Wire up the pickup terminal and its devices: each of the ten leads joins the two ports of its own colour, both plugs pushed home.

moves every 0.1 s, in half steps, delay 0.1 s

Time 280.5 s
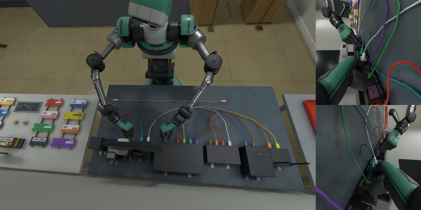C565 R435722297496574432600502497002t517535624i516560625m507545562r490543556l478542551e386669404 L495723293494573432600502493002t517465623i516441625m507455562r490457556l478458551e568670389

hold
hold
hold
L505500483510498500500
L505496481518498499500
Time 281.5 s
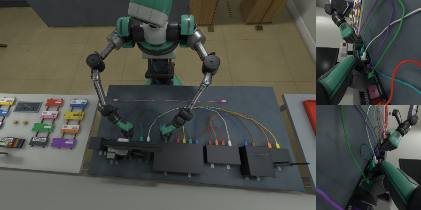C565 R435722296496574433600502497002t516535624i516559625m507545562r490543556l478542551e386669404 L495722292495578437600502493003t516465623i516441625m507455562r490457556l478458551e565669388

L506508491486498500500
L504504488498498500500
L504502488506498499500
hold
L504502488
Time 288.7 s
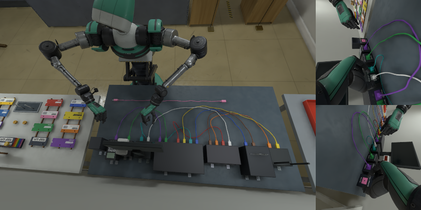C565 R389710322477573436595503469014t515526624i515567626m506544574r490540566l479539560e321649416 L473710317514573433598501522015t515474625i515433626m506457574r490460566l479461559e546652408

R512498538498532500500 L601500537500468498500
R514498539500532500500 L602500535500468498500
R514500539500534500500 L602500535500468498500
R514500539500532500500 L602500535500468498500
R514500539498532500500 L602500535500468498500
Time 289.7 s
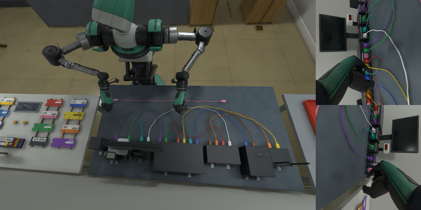C565 R395710343446573457563501422014t515526624i515567626m506544574r490540566l479539560e326652409 L527711335548573452571500571015t515474625i515433626m506457574r490460566l479461559e561668447

R512510538500532500500e542502464 L602508535500468498500
R512510538500532500500e540502466 L602508535500468498500
R512508538500532500500e546492467 L602510535500468500500
R512508538500532502500e548494467 L600510535500468500500
R512508536500532502500e546504469 L602510535500468498500
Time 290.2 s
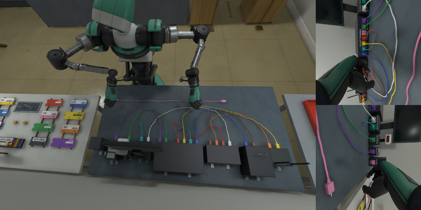C565 R397712353436572473539500408014t515526624i515567626m506544574r490540566l479539560e336651400 L553713344560573467548500588015t515474625i515433626m506457574r490460566l479461559e560675461

R512510538500530500500e545510473 L602508533500468498500
R512510538500530500500e547500475 L602508533500468498500
R512510538500532500500e555490476 L602508535500468500500
R510508536500532502500e556486479 L600508535500470500500
R509506532500528502500e545482485 L591508529500472498500
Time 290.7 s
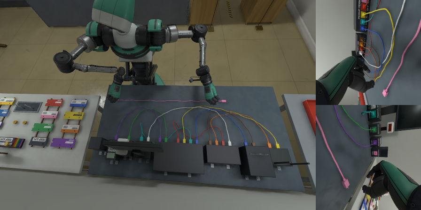C565 R400715364431572492512500401014t515526624i515567626m506544574r490540566l479539560e349651393 L580716354567573485522500598015t515474625i515433626m506457574r490460566l479461559e558678468

R508506528500524500500e538482490 L575506524500476498500
R507504521500518500500e532486493 L554502519498482498500
R504504515502512500500e523490496 L536502514500488498500
R501502506e508490499 L517500505
Re502496500 L506500501500498500500
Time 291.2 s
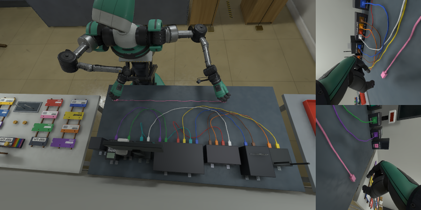C565 R402716370430572503495500400014t515526624i515567626m506544574r490540566l479539560e358648390 L596717359569572497505499600015t515474625i515433626m506457574r490460566l479461559e558678469

hold
hold
hold
R500506500e502496500 L498504500
R502514500e508492499 L498512502
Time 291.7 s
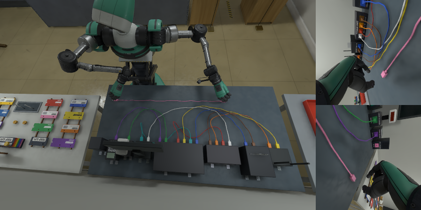C565 R402717370431572504495500400014t515526624i515567626m506544574r490540566l479539560e358647390 L596717359569572497505500600015t515474625i515433626m506457574r490460566l479461559e558678469

R504526501e521488497 L497524504500502500500
R504536501e531492495 L497536504
R504542499e531492495 L497542504
R505542497e525504494 L496542501
R502534498e517512495 L498534502
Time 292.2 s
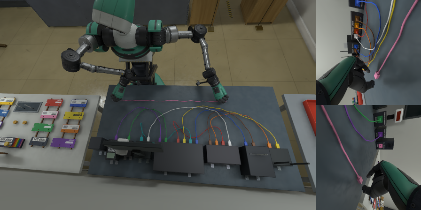C565 R402725370430572504495500400014t515526624i515567626m506544574r490540566l479539560e364645390 L595725360569572496506499600015t515474625i515433626m506457574r490460566l479461559e558680469

R500530502e509516495 L498528502
R500518502 L500518500
R500512500 L500510500
R500506500 L500506502500502500500
R500502500500502500500
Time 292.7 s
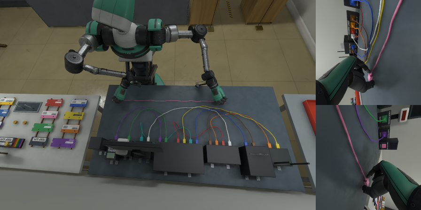C565 R403731370430572504495500400014t515526624i515567626m506544574r490540566l479539560e367648389 L595731360569572496506500600015t515474625i515433626m506457574r490460566l479461559e558679469

Ri500501500 L500500500
Rt501502500i501496500 Lt500496500i500504500
Rt501504500i501494500 Lt500494500i500506500
hold
Rt500504500i501492499 Lt501494500i501507500
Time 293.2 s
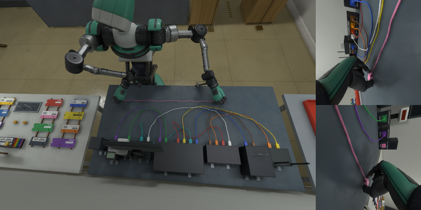C565 R403730369430572504494500400011t515528624i515566626m506544574r490540566l479539560e367648388 L595731360569572496506500600009t514470625i515436626m506456574r490460566l479461559e558679469

Rt500504500i501492499 Lt501495500i501507500
Ri501492499 Lt500495500i501507500
Rt500503500 Lt500495499i501507498
Rt500501500 Lt501489496i502512495m500500497r500500498l500499498
Rt501505498i502491497m500500499r500500499l500500499 Lt502483493i503518492r500500497l501500497
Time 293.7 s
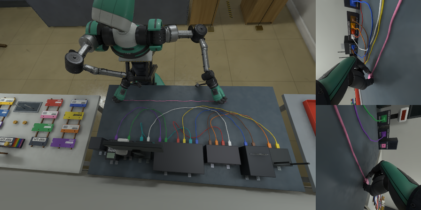C565 R403730369430572504494499400005t515532624i515561626m506544574r490540566l479539560e367648388 L595731360569572496506500600004t515467625i515440627m506456574r490460566l479461559e558679469

Rt501511496i502485495m500500497r500500497l501500497 Lt502484494i503515494l501499497
Rt502516495i504481493 Lt501490497i501510497m501500497r500500497l501499498
Ri503482493m500500497r500500497 Lt501492498i501508498r500500497l501500498
Rm500500497r500500497l501500497 Lt501491497i501510497m500500497l500500498
Rm500500497 Lt501492498i501508498m500500497r500500497l500500498
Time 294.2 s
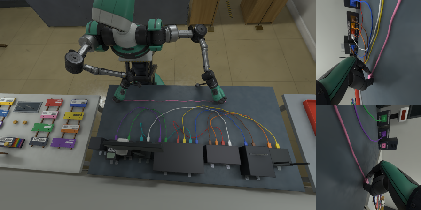C565 R403730369430572504494499400002t515534624i516559626m506544571r490540563l479539557e367648389 L595731360569572496506500600004t515467624i515440626m507456570r490460561l479460555e558679469

Rt501515495m500500497r500500497 Lt501491497i501509497m500500497l500500498
R500500502m500500497r500500497l500500498 Lt501490497m500500497r500499497l500499498
R500494502 L500492500t501492497i501508497m500500497l500499498
R500484502m500500497r500501497l500501498 L500482500t501492498m500500497
R498468500t502513496i503485495m500500497 L500468500r499499499l500499499
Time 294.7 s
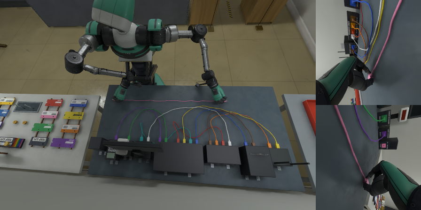C565 R403730370430572504494500400003t515534624i516559625m507544567r491540559l479539553e367648389 L595730360569572496506500600004t515467624i516440626m507456565r491459558l479459552e558679469

R499456496500498500500t501508498i502490497r499501498l500501499 L499456496e500502502
R497450483500496500500t501506499i501492498m500501498r499501499l500501499 L496450485500504500500r499498499
R495452469500492500500r499502499e485454516 L495452469500508500500
R493458446500488500500t501507498l500501499e483452519 L491458446500512500500
R492468428500484500500l500501500e479466517 L488468427500516500500
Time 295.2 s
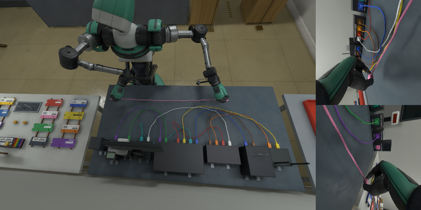C565 R402719365430572501498500400004t515532624i516559626m507545563r490542556l479541552e363641391 L594719355569572493510500599004t515467624i516441625m507456564r490457557l478458551e559678468

R488480411500480500500e474486512 L484480410500520500500
R486482400498476500500t501509497i502490497e474488512 L484482400498524500500
R484486398498476500500t501511497i502489496 L482484398498524500500t501490497m500499500
R486484400498476500500t501512496i502487495 L482484400498526500500t502489497i502510497m500499499
R485486404500474500500t501514496i502485495l500500499 L477486405500526500500t502487496i502512496
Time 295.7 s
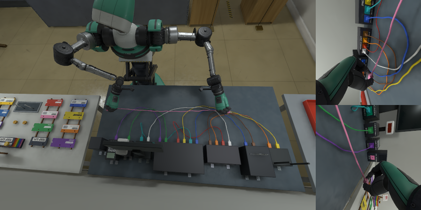C565 R399714341431572489516500401004t516533624i516559626m507545563r490543556l478542552e358636394 L590714331567572480528500596004t515467624i516440625m507455564r490457557l478458551e561669449

R486488411500472500500t501516495i502484494e477504506 L471488414500526500500t501486495i502514495
R487490429498470500500i503483494m500500499e476500508 L459490430498530500500t501484495i502516495
R490490448498468498500e474496512 L446492449498532500500t501483494i503517494
R493494466498466498500e465500515 L430492468498534500500t502483494
R495498481500462500500 L420496483500536500500t502486496i503515495r500499499
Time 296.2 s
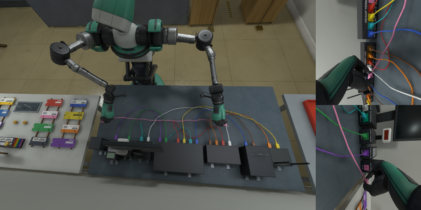C565 R396711321436572472541500409003t515533624i516559626m507545563r490543556l478542551e352637396 L579712312559572464552500585004t515466624i516440626m507455563r490457557l478458551e559662432

R494498487500462500500e448514520 L413496488500538500500t501491498i501510497
R494496489498462500500t501515495i502485494 L411496489500540500500t501493498i501508497
R493498491498462498500t502516494i503483493e447518524 L410498491500540500500t502491497i501510497
R494496489500462500500e449520524 L410498491500538500500i501509497
R494498489500462500500i503484494e456518523 L411498489500538500500t502489497i502510497
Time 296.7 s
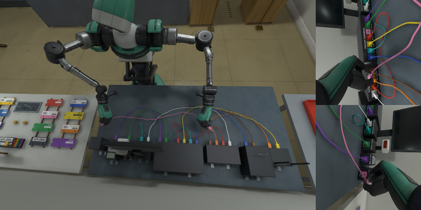C565 R395710317450572452569500427003t515533624i516558625m507545562r490543556l478542551e340639401 L556711308544572446578500563004t515467624i516440626m507455563r490457556l478458551e559662431

R494496487500462500500e466510521 L413496490500538500500t501491497i501509497
R494500489500462500500e468512519 L413498490500538500500
R494500489500462498500e471516518 L413496490500538500500t501492498i501508498
R492500487500464498500e477510515 L413498490500540500500r500501500
R492498487502464500500e486502512 L415498488500538502500t501491498
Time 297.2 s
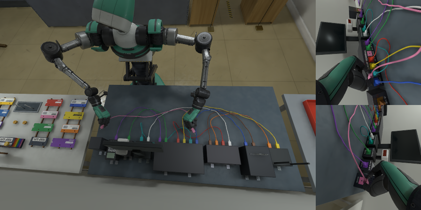C565 R395710314469572438589500455003t515533624i516558626m507545562r490543556l478542551e331643407 L533711305524572435594499534005t515467624i516440626m507455563r490457556l478458551e557660425

R496494489500466500500e497488508 L423496489500534502500t501492498i501508497
R497498493500470500500t502515496i502486495e508480501 L433498491500530500500
R495496491500474500500t502513496i502487495e512478498 L438496492500526500500m500500501
R496498489500476500500t501508498i500492497r500501499e496508501 L444502493500524500500
R498496489498478500500t501507498i500493498 L447498491500524500500
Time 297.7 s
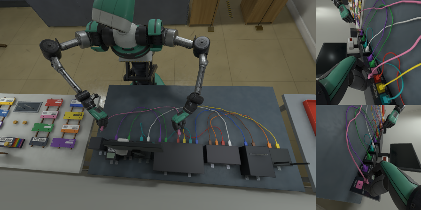C565 R394710311486572432598500480004t516533624i517559626m507545562r490543556l478542551e331641408 L513710303505572431600500507004t515467624i516440625m507455563r490457556l478458551e553660416

R495502495500480500500m500500501r500501500l501500501 L456498495500520500500
R495498495500484500500t501509497i501490497 L466496496500514500500
R498498498500490500500t501507498i501491497 L482498499500508500500
Ri501492497r500499500
L500500500
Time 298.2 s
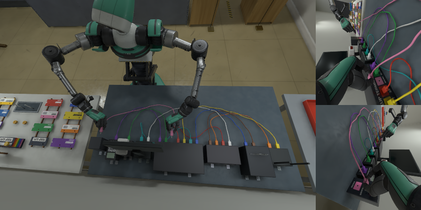C565 R394709309495572431600500493004t516533624i516559626m507545563r490544556l478542551e326651409 L504710302495572431600500493004t515467624i516440625m507455564r490457556l478458551e549661411

hold
Ri501492498
hold
hold
R500498502
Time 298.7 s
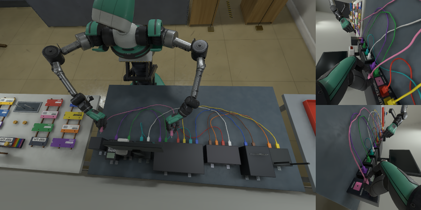C565 R394709309495572431600500493004t516533624i516559626m507545563r490543556l478542551e326652409 L504710301495572431600500493004t515467624i516440625m507455564r490457556l478458551e549661411

hold
L504498501
hold
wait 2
R500508498 L500508500
R499516496500498500500 L500516498
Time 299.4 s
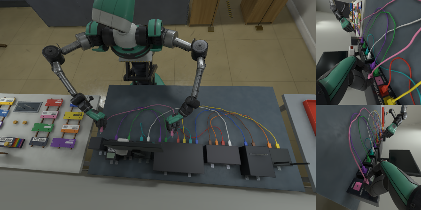C565 R394709309495572431600500493004t516533624i516559626m507545563r490543556l478542551e326651409 L505710301495572431600500493004t515467624i516440625m507455564r490457556l478458551e549661411

R499530494 L501530496e494502489
R497540491502496500500 L499540492
R498546489502496498500 L499544492502500500500
R498544488502496498500 L502542490
R500530488 L500528490
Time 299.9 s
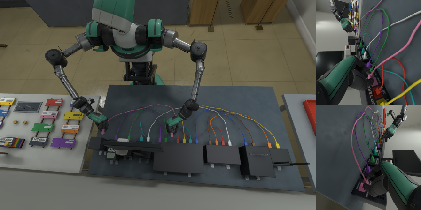C565 R393717307497573432600500495004t516533624i516559626m507545563r490543556l478542551e327658407 L505718300495573431600500493004t515467624i516440625m507455564r490457556l478458551e548663408

R500516488t499507498 L500518490e493518491
R499506492 L499508492
R499502494 L499502494
hold
R500500500 L500498500
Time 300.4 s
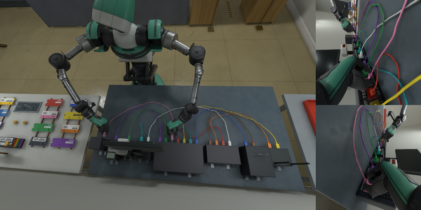C565 R393722304498573432600499496004t515533624i516560626m507545563r490543556l478542551e329663405 L505723298495573432600500493004t515467624i516440625m507455564r490457556l478458551e546666406

hold
hold
Lt500492498
hold
hold
L500498500498500500500
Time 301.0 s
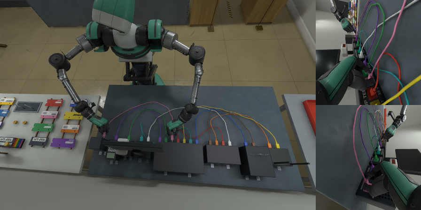C565 R393722304498573432600499496004t515533624i516560626m507545563r490543556l478542551e329663405 L505723297495573432600500493005t515467624i516440625m507455564r490457556l478458551e546666406

R500498500500502500500 L500498498496500499500
R500498498500504500500 L501498496e500510502
R501498496 L501498496e498512500
R499498494 L501500494
R499500494 L499502494498500500500
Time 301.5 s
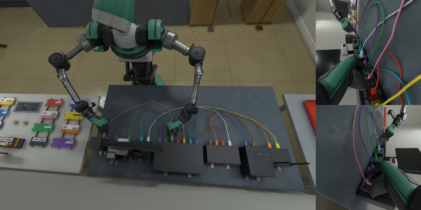C565 R393722304497573432600499495004t515533624i516560626m507545563r490543556l478542551e329662404 L505722297495572430600500493005t515467624i516440625m507455564r490457556l478458551e546668406

R499500494t501507498 L497500493
R499500494 L499498494
R499500494 L501498494
hold
R501498496 L501500496t501491497
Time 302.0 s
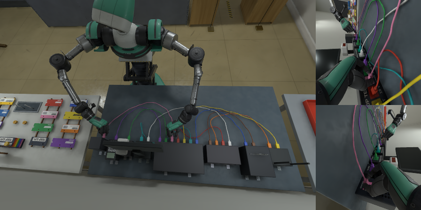C565 R393722302497573432600499495004t515533624i516560626m507545563r490543556l478542551e330663404 L505723295496571430600500493004t515467624i516440625m507455564r490457556l478458551e545668405

Lt501489497i502510497m500500499
Lt501487496i502512496r500499500
Rt501509498i502490497 Lt501486495i502514495
Rt501510497i502488496 Lt501484495i502516495
Rt501512496i502487495 Lt502483494i503517494
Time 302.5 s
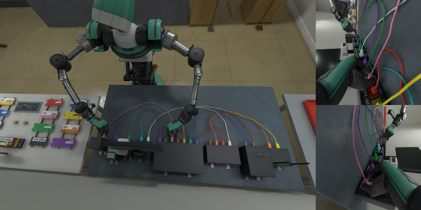C565 R393722302497573432600499495004t516533624i516559626m507545563r490543556l478542551e331663403 L505723295495571430600500493004t515466624i516440625m507455563r490457556l478458551e544668404

Rt500510497i501488496m500500499l500500499 L498500498t502480492i503521492
R499502496500500502500t500513496i502486495 L499500494t504470487i506529486
R497502491499500504500t501514496 L500500490501500496500t504469486i506531485
R496502487499500506500t501517494i503482493 L500502486
R497502483501500506500t502520493i504479492 L501502484501498494500
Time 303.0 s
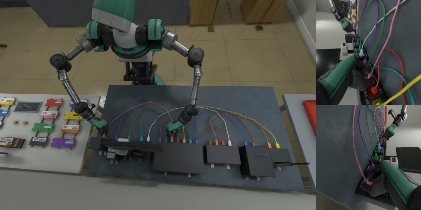C565 R393722302496573432600501495004t516533624i516559625m507545563r490543556l478542551e331663403 L505723294496571430600499493003t515465624i516441625m507455563r490457556l478458551e544668404

R496500485512500504500t502523491i505476490e521492483 L501498484509498495500
R497494483518502501500t502526490i505473488 L501494482517500495500
Rt502528487i504471485 L501496484
R496502487502502500500t502530487i506470485 L500500486502498498500
R496508489490500500500 L502504488490498500500
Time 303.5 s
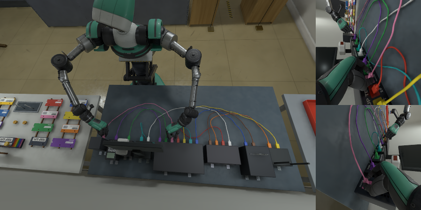C565 R393722300494578438600504495003t516534624i516558625m507545562r490543556l478542551e335662400 L505722293498577436600495492002t516465624i517441626m507455563r490457556l478458551e539667399

R496510489482500501500 L502508488480498501500
R496512489482500501500 L502508486480498501500
R496510489488502502500 L502508486486498502500
R498506489498502502500 L502504486498500502500
R498500489504500501500 L504498488506500499500
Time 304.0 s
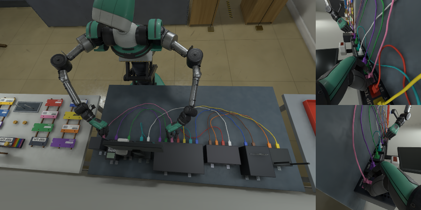C565 R393722299494571430600504495002t516534624i516559626m507545562r490543556l478542551e333662402 L504723292498569428600495493002t516465624i517440626m507455563r490457556l478458551e542669402

R496502489504500499500
hold
hold
R498502489 L502500488
R496504487 L502500486
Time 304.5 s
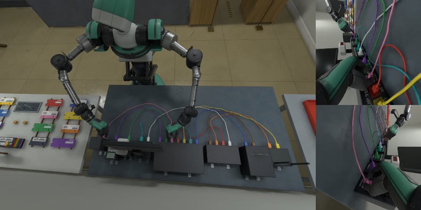C565 R393722299494573431600504495002t516534624i516559626m507545562r490543556l478542551e333663401 L504723292498571430600495493002t516464624i516440626m507455563r490457556l478458551e541669401

R496504485 L503502484
L503502484
L503502484
R496504487t501523491i504476490 Lt501478491i504525489
Rt500508498i501492498 Lt500492497i501509497
R497502491t500499500i500501500 L502500488t500501500i500499500
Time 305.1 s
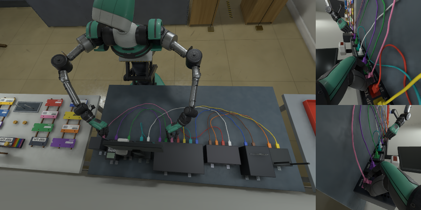C565 R393722299494573432600503495002t516534624i516559626m507545562r490543556l478542551e334663401 L504723292498571430600495492002t517464624i516440626m507455563r490457556l478458551e541669401

R497502493i500501500 L501500492t500501500i501499500
R498502498t500498500i500501500 L500500498t499502500i500499500
R499500504t500497500i500501500 L499500504t499502500i500499500
Rt500495500i500504499m500500502r500499501l500499501 L499498506t499505500i499496500m500500502r500501501l500501501
Rt499496500i499505499r500499504 Li499496499m500499504r500500503l500500503
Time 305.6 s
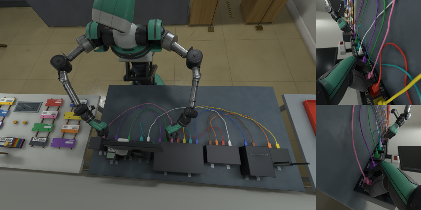C565 R392722298494572431600504495007t517532624i516562626m507545562r490543556l478542551e333662401 L504723291499571430600495493007t517467624i516437626m507455563r490457556l478458551e542669401

R501498504502500500500m500499507l500499504 Lt499504500m500500505r500501504l500501504
R501496506i499501500m500497506r500499507l501499503 L499496504m499502508r500501503l501503504
R500490510m499499507l501499506 L500490510i499496500m499502506r500503504l501502504
R501478518m499501504r500499505 L501478520t499501501m500500503r500502504l501501504e517482519
R501466529t499498501i500501500m499501504r500500502l500499504 L501466531t499502500m500500502e524476526
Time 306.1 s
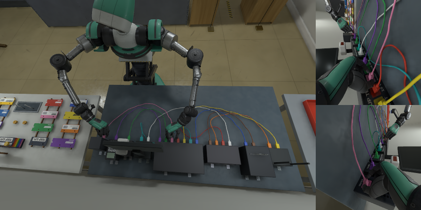C565 R393721300494573432600504495011t516528624i515566625m507543570r490541563l478540555e332661402 L505722292499571430600495493012t516472624i515433625m506457571r490459561l479461556e543668402

R501456541m500500502r500500502l500500502e478454525 L503456541t499502500m500500502r500500502l500500502
R502452547m500500502 L502454547t500501500i500501500r500500502
R504458539 L504458539m500500502r500500502
R501474529m500500501 L501472529
R500486512 L500486514
